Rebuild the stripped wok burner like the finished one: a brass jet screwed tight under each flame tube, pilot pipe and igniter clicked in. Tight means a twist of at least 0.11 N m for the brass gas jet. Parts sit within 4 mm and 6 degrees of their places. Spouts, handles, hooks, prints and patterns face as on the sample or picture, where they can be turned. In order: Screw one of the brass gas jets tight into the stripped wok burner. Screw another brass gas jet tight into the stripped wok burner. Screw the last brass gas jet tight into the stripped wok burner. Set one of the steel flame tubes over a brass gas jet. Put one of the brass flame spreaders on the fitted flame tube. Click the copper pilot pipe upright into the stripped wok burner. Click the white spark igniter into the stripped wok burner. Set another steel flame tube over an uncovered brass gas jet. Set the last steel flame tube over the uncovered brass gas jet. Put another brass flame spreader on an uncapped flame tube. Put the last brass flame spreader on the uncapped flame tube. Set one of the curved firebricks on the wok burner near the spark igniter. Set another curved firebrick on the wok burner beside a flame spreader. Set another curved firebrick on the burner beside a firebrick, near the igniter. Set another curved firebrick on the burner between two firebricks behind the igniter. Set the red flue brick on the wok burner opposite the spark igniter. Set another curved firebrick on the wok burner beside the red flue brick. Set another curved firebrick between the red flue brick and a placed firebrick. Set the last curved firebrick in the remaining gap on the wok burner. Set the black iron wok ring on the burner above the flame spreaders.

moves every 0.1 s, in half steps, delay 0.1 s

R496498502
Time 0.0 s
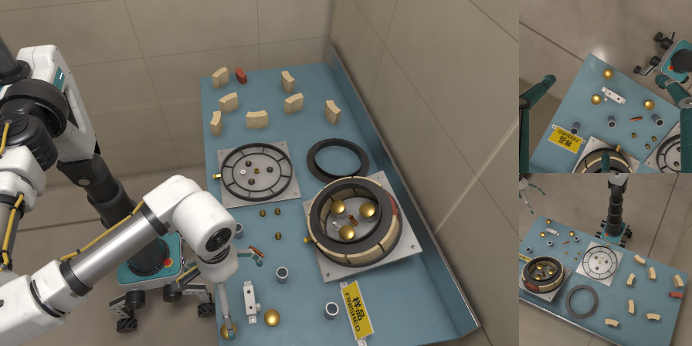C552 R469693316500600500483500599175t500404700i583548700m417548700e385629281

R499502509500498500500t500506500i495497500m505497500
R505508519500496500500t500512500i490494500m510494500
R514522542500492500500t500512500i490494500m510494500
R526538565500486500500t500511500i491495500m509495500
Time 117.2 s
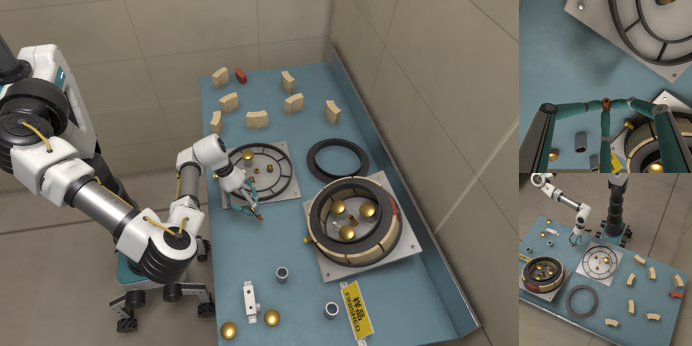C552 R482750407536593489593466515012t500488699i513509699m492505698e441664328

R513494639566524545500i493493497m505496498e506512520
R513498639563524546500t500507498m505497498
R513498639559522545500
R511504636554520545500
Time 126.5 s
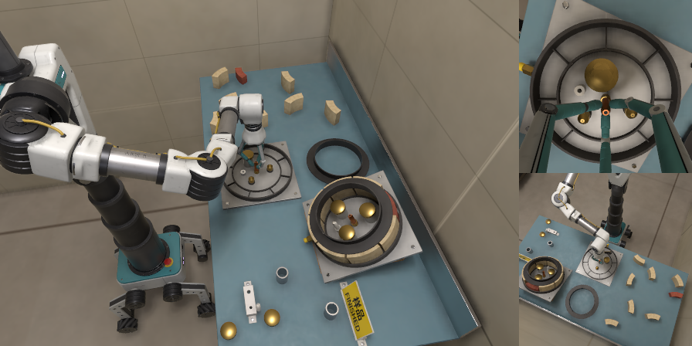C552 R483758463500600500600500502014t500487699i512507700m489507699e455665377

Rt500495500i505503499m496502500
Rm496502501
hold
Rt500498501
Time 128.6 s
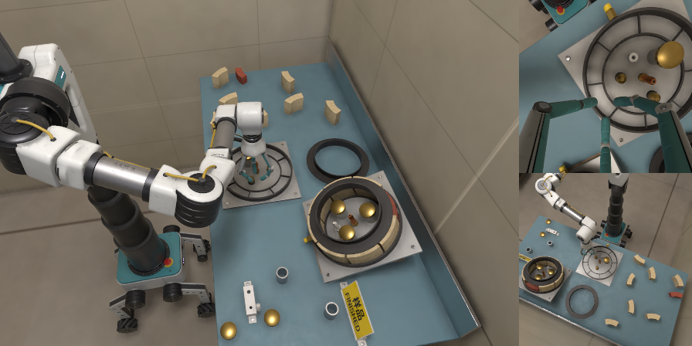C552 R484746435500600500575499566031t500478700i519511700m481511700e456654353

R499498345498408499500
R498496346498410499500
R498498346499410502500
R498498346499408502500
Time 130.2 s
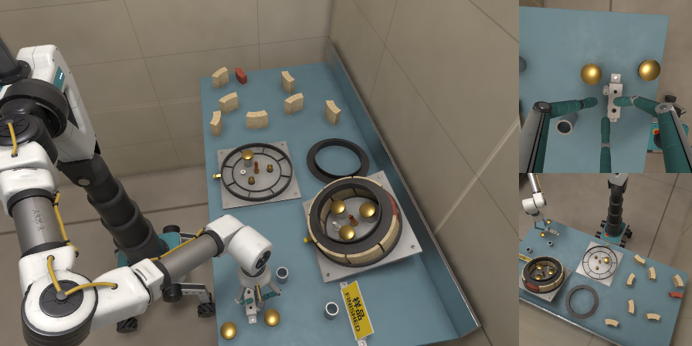C552 R484750331500600501404500527031t500478700i519511700m481511700e411638291

R497528493
hold
hold
hold
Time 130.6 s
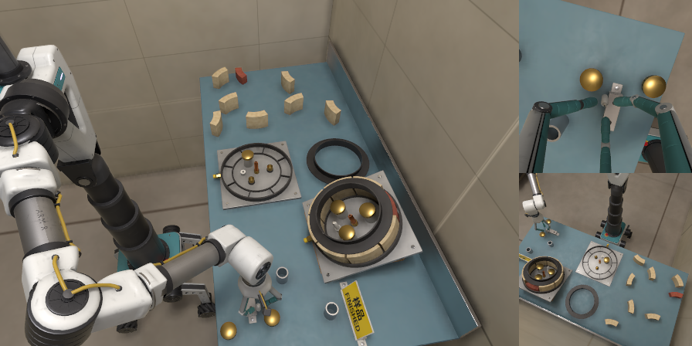C552 R484755329500600500401500515031t500478700i519511700m481511700e412638292

hold
hold
R499496502
hold
R499494502
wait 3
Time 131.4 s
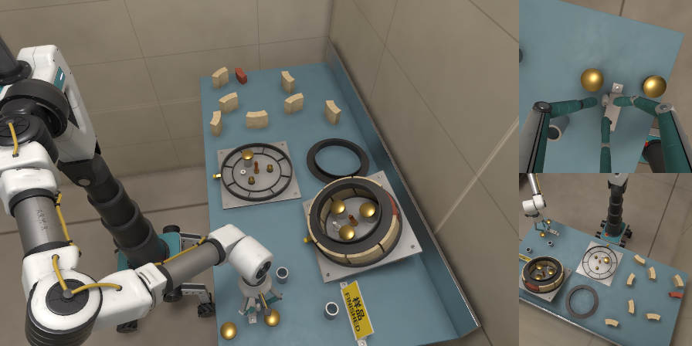C552 R484755329500600500401500515031t500478700i519511700m481511700e412638292

R499504502
R498512503498498499500
R498524503
R498532503t500503500i497498500m503498500
R497532501t500506500i495497500m505497500
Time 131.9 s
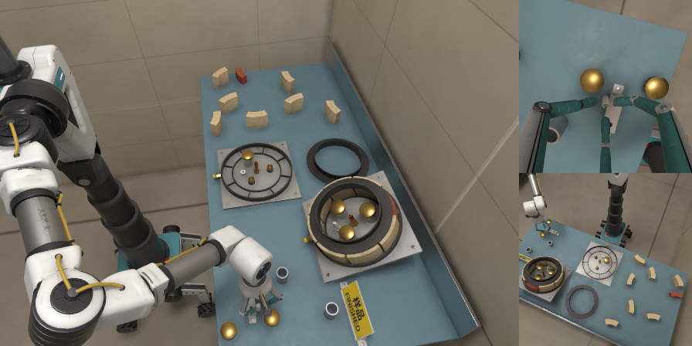C552 R484758329500600500401500514030t500479700i518511700m481511700e413639293

R497526501
R497516501t500506500i495497500m505497500
R496508502t500506500i495497500m505497500
Rt500506500i495497500m505497500
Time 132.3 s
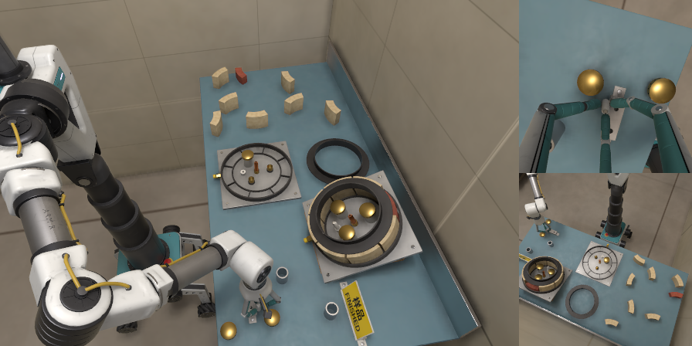C552 R484762329500600499401500514017t500486700i513508700m487508700e414641293

Rt500506500i495497500m505497500
Rt500502499i498499499m502499499
Rt500507497i490494496m509495496
Rt500513494i483490492m517490492
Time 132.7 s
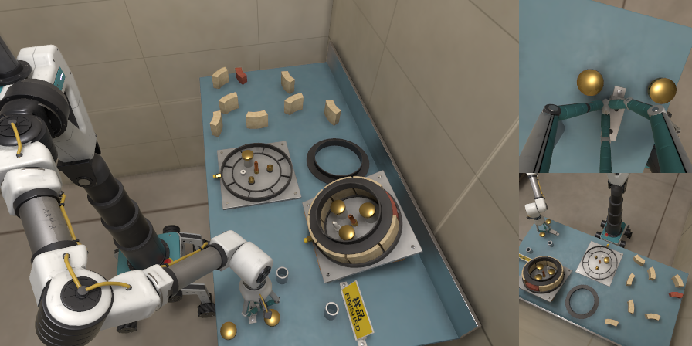C552 R484763329500600499401501514011t500489700i510506700m489506700e414641294

Rt500517493i478487490m521487490
R498490503
R498476503t500515494
R496452518500498500500
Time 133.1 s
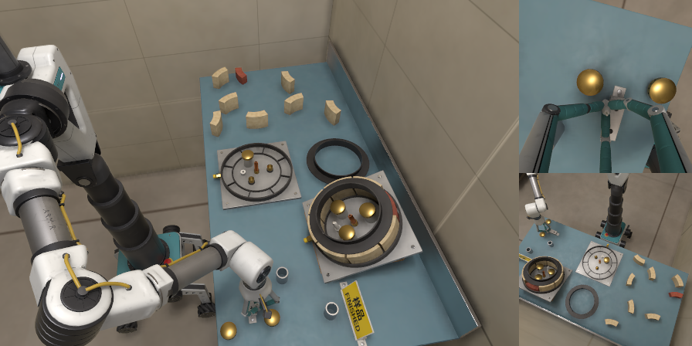C552 R484762329500600499401501514008t500491698i509506700m490506699e414641293

R493430545500496500500t500514495
R489428583500494500500
R485444620500494500500
R481468646500494500500e554500535
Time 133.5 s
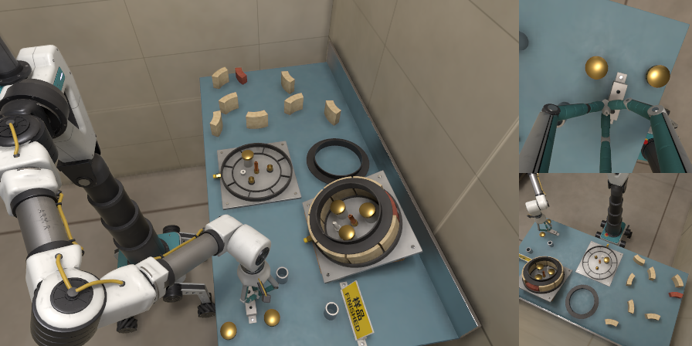C552 R484752338501600500401501512008t500491698i509506700m490506699e413639293

R480486659500494500500
R479494661500494500500
R478496662502494501500
R479498661502494501500e577518573
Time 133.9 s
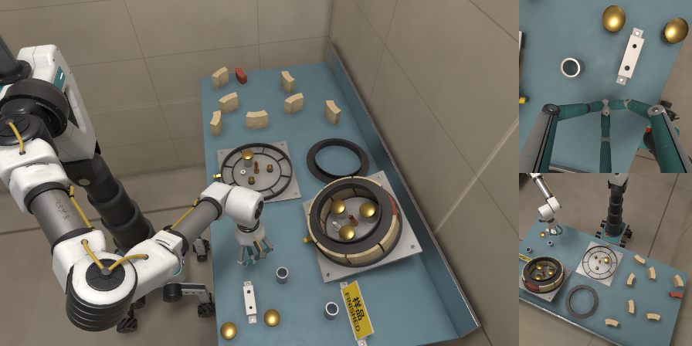C552 R480749368501600499400501508008t500491699i509506700m490506699e427640303

R479498661502494501500i479488490m521488490e580516584
R481498662e579516593
R480498663500494500500
R479498661500494500500
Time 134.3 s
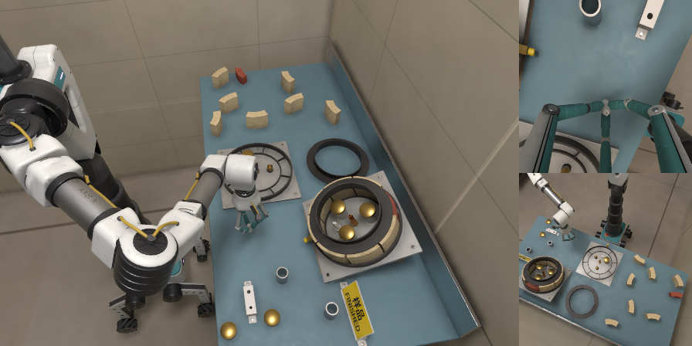C552 R478749393500600500400500505008t500491699i509506699m490506699e438643315

R479498661500494500500
R479496661503494499500
R478496662503494499500e552516626
R479498661
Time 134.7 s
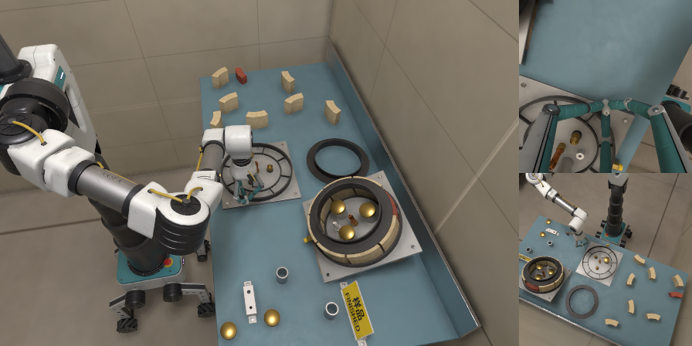C552 R474749424500600500400500501008t500491698i509506699m490506699e453648340

R479498661501496498500
R481502655501494498500
R480510645
R483518616500496500500
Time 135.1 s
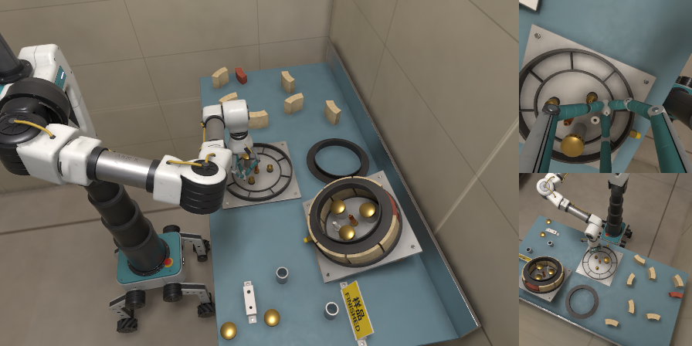C552 R472750451500600500400500498008t500491699i509506699m490506699e458651364

R488524577
R494522541
hold
Ri478488489m522489490
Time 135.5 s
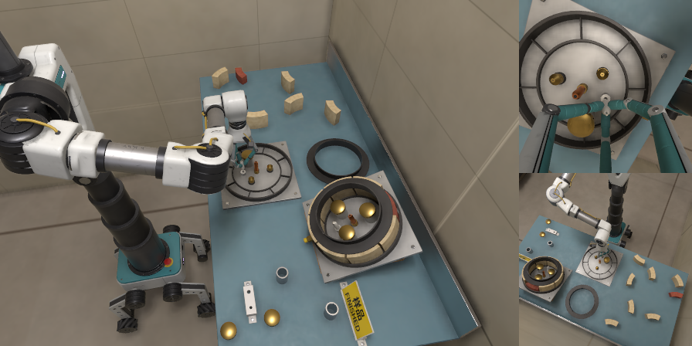C552 R470754461500600500400500497008t500491699i509506699m490506699e458655374

hold
hold
R499500502498498503500
R500502504496498507500
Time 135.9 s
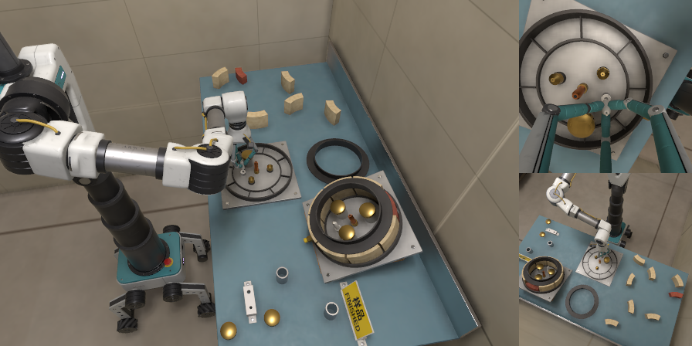C552 R470754461500600500400500497008t500491698i509506699m491506699e458655374

R500504504
R498506503496500502500
R497510501
R497516501
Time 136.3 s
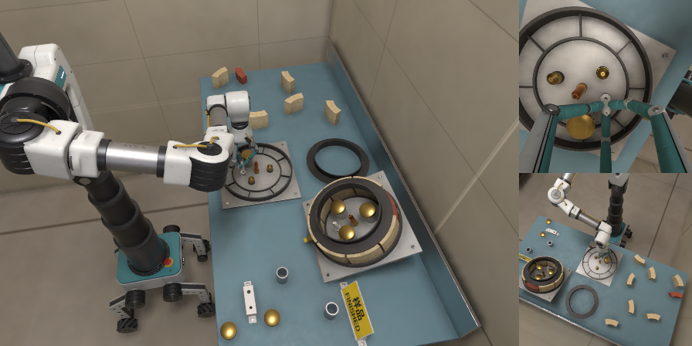C552 R470755461497600498400497496008t500491698i509506699m491506699e458655376

R497522501
R497528501e497510505
R497528501
R499524502500500500500
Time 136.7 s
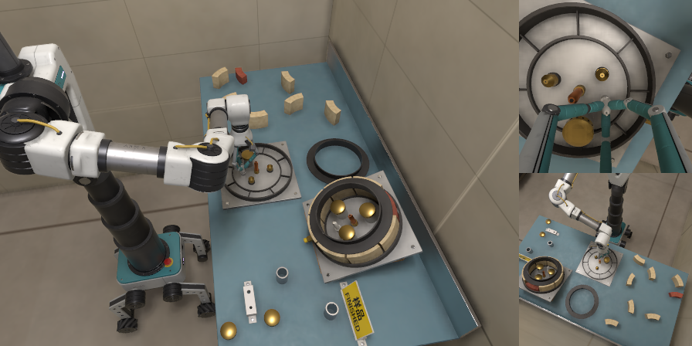C552 R470760461497600497400497497008t500491698i509506699m491506699e458657377

R497522501t500513496i478489491m521489491
hold
Rt500514495i479487491m519487492
hold
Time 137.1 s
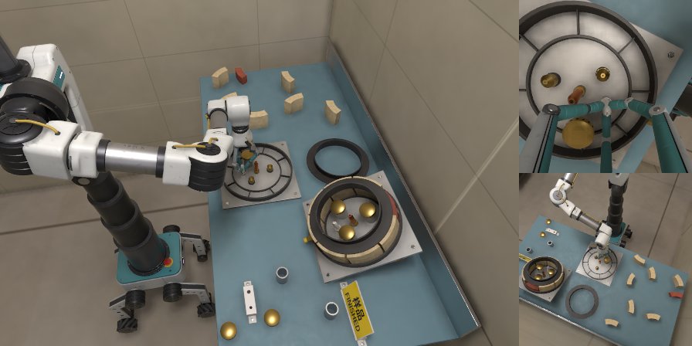C552 R471760461497600498400497497007t500492698i510506699m491507698e457657378

hold
R497512501
R496504500
R496498500
R497494501
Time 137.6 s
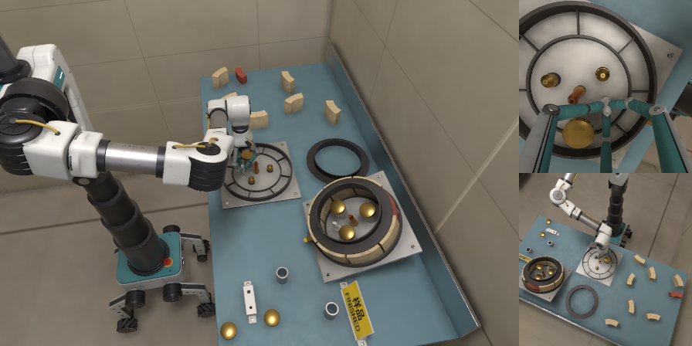C552 R471760461497600498400497497008t500492698i510506699m491506699e457657378

R497494501
hold
hold
hold
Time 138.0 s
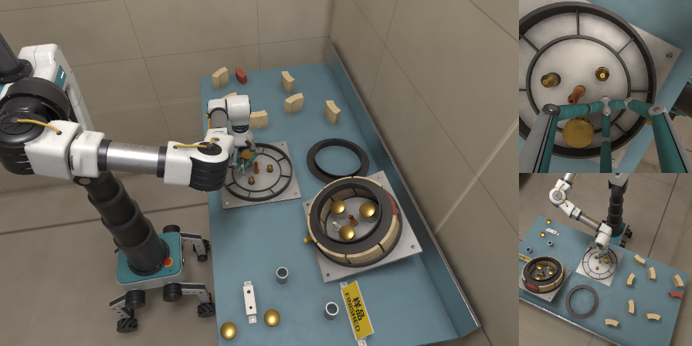C552 R471760461497600497400497497008t500492698i510506699m491506699e458657378

Rt500511496i484491494m516491494
R497498501t500504499i495497498m505497498
Rt500499500i501500500m499500500
Rt500499500i501500500m499500500
Rt500498500i501501500m499501500
Rt500498500i502501500m498501500
Rt500494500i504503500m495503500
Rt500494500i504502500m495502500
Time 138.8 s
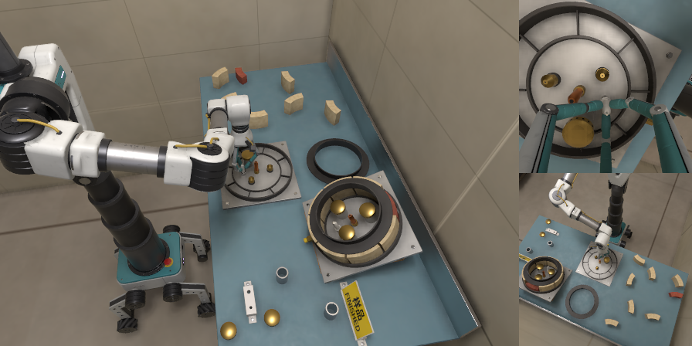C552 R471759461497600497400497497014t500488699i512507700m488508699e458657378

Rm497501500
Rt500497501
R497500501
hold
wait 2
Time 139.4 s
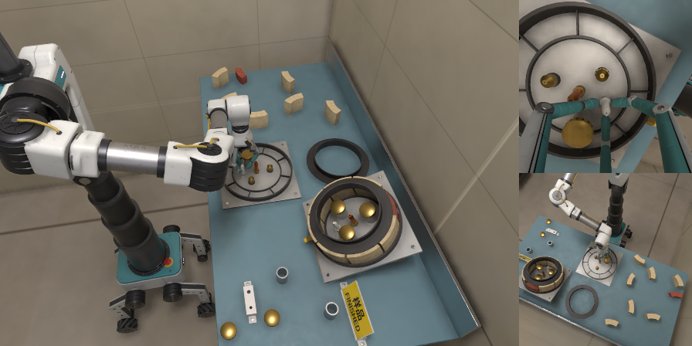C552 R470760461497600497400497497024t500481700i516509700m484510699e458657377

R497486501
R496470502
R498444503
R496430502
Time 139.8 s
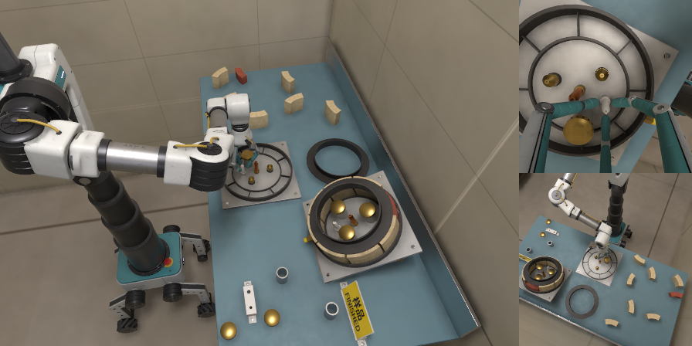C552 R470756461497600497400497496024t500481700i516509700m484510699e458655377

R497438501502500497500
R496460500504500493500
hold
R499492502
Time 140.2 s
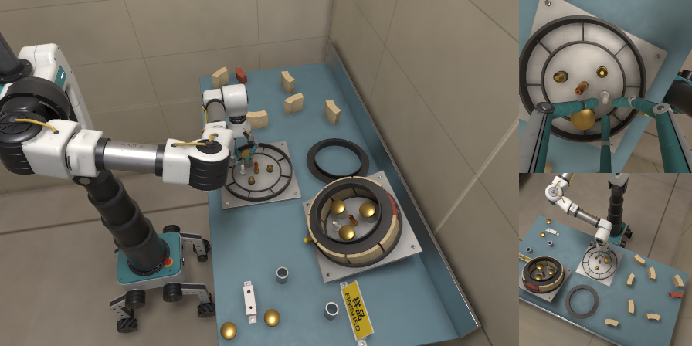C552 R470748461500600499400500496024t500481700i516509700m484510699e459651374

R499496502501500498500
R499498502
hold
hold
hold
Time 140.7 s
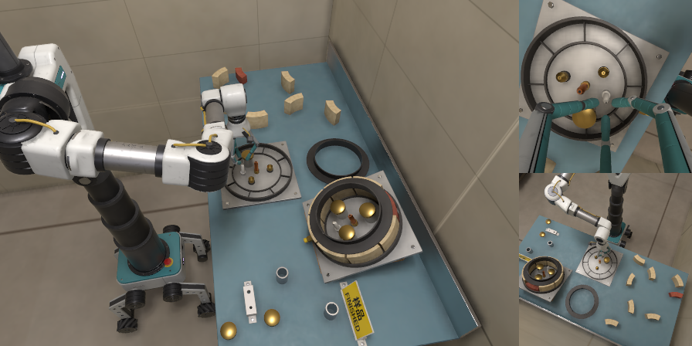C552 R470747461501600500400500496024t500481700i516509700m484510699e459651373

hold
R497496501e504500498
Re505506496
Re505512496
Re504516493
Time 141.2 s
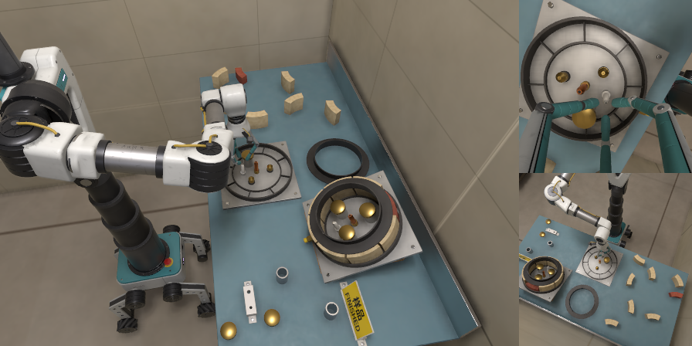C552 R470748461500600500400500497024t500481700i516509700m484510699e459651373

Re504518493
Re506522494
Re506524494
Re506524494
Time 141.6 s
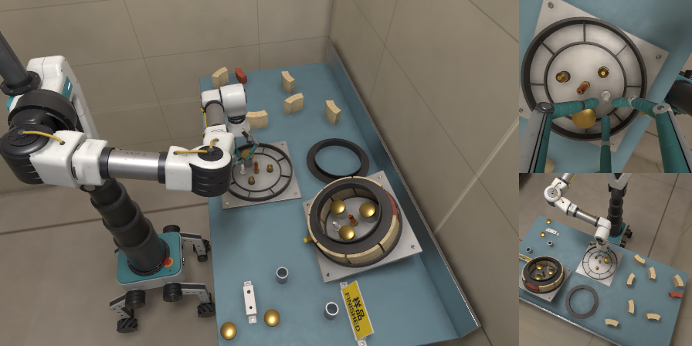C552 R470747461501600500400501497024t500481700i516509700m484510699e461655372

Re506524494
Re506524494
Re506524494
Re506524494
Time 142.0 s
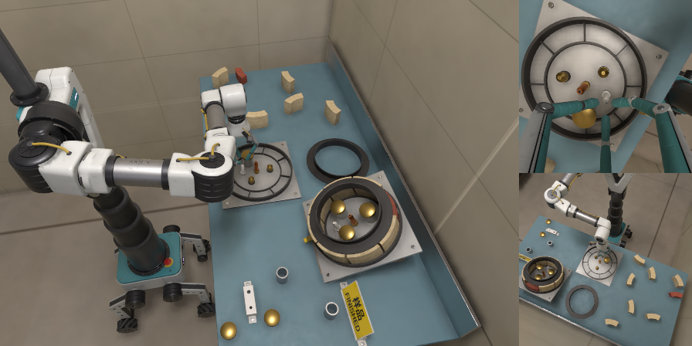C552 R470747461501600500400501497024t500481700i516509700m484510699e462659371

R499498502e505522496
Re505518496
Re504514498
hold
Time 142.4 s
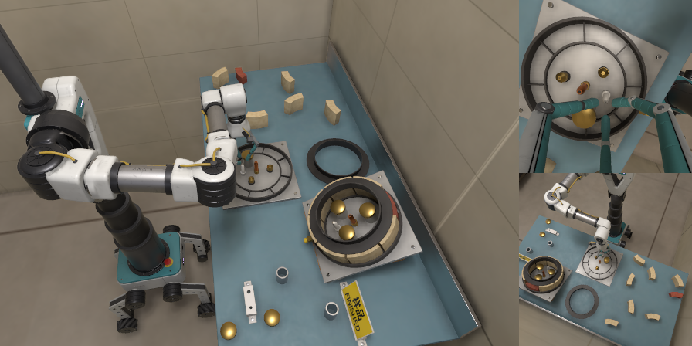C552 R470747461501600500400501497024t500481700i516509700m484510699e462662371

hold
hold
hold
R498488499
R501472491
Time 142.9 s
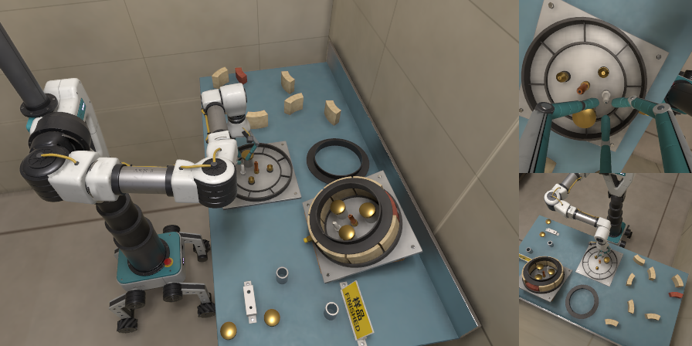C552 R470747461501600500400501497024t500481700i516509700m484510699e463662370

R511458460
R523456425t500498500i503501500m498501500
R533470389500498500500t500492500i507504500m493504500
R539488367t500487500i512507500m488506500
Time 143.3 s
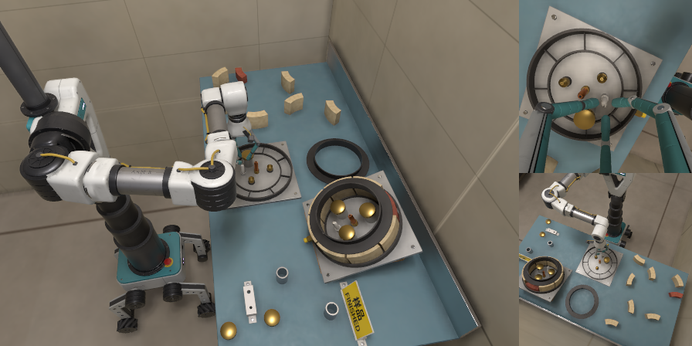C552 R472742455501600500400501496025t500481700i516509700m484510699e462660364

R542502355t500488500i511506500m489506500e467496370
R544506351i507504500e459496372
R544508351e454498380
R545506354e448500389
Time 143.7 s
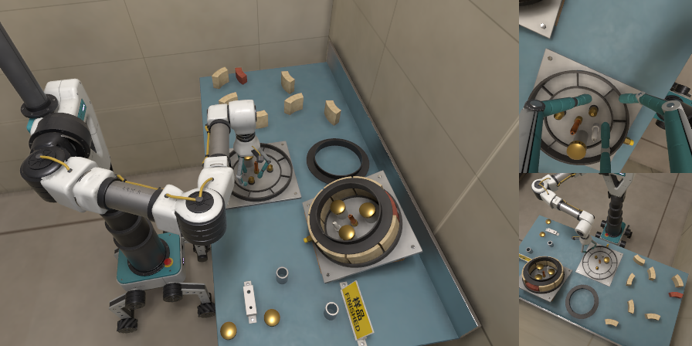C552 R481741428500600500400500496054t500467700i529516700m471516700e455658337

R543508353e442504392
R543508353499498502500e439502400
R544510351e439502409
R546510352e438504417
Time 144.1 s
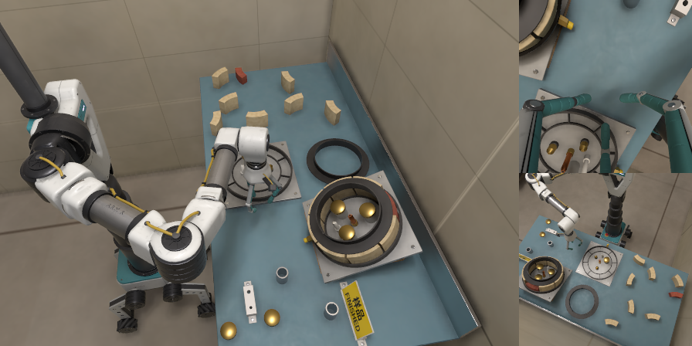C552 R489743402500600501400500495054t500466700i529517700m471517700e444659319

R545508354e438502425
R543508353e440502433
R543514353e446504443
R542524359498498499500e454510456
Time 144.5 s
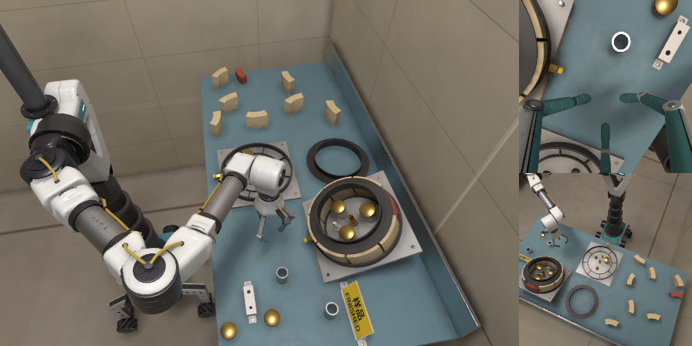C552 R497745376499600501400499495054t500466700i529517700m471517700e434659307

R534546383e467518470
R525562412e482524484
R514564450e493522493
R506552478
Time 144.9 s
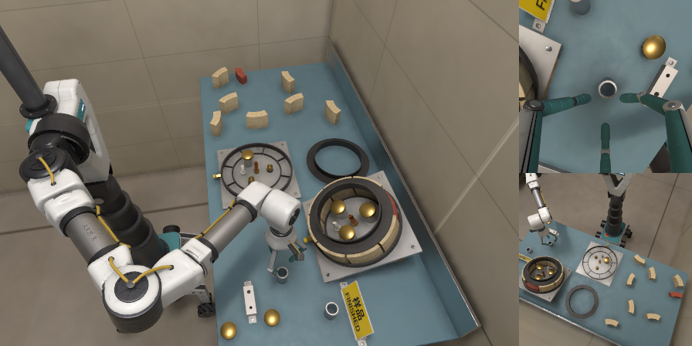C552 R503753356499600500400499494054t500466700i529517700m471517700e430662303

R501528494
hold
R496500502
hold
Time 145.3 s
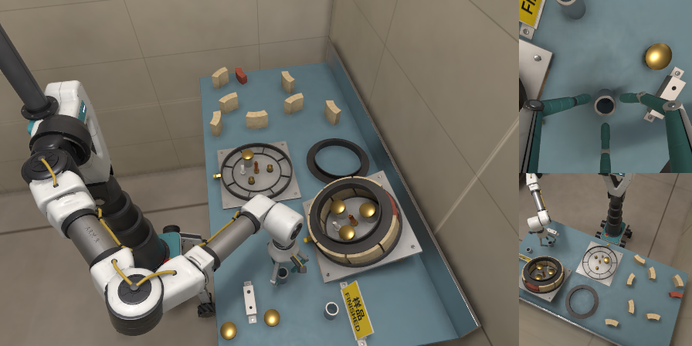C552 R503759354499600500400499494054t500466700i529517700m471517700e430663303

hold
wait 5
R499502502
R501510503t500504500i497499500m503499500
R499518502t500506500i495497500m505498500
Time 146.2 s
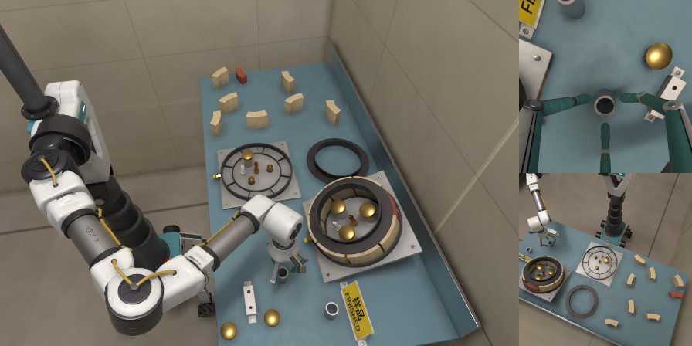C552 R503759354500600500400500494054t500466700i529517700m471517700e430663303

R499518502t500506500
R497514501t500506500i495497500m504497500
R497508501t500506500i495497500m504497500
Rt500506500i495497500m504497500
